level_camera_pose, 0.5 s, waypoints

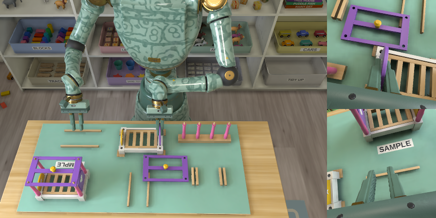R -392 1122 748, 0 82 -58, -100 1 1, 23. L -34 1163 745, -1 81 -59, -100 0 2, 5. Base. Camera 1273, -1 80 60, 100 2 0
R402781437500582442400501501023 L491791436499581441400500502005 B500500500

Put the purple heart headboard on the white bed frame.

L491794437498581441400499502000
